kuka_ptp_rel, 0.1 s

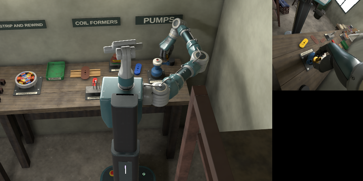R joints 89 44 -84 64 122 -106 -104, 548 -235 158, -1 -1 -100, -64 76 0, 19, tips 14 28 124, 24 61 126, 7 61 126, -10 43 56, -22 42 51. Torso joints 653. Base. Camera -1061 -72 1545, 69 1 -73, 3 -100 1

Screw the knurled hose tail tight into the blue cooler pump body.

PTP_REL {A1 -0.41, A2 0.52, A3 0.02, A4 0.35, A5 -0.19, A6 0.19, A7 -0.37}
GRIP(3.4)
